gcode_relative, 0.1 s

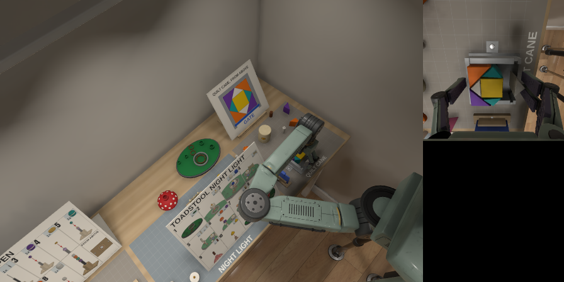R 532 -164 33, -1 0 -100, -99 11 1, 103. Base. Camera 392 419 1119, 40 -33 -86, -76 -63 -11

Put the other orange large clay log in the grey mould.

G91 G1 X0.5 Y0.1 Z-2.8
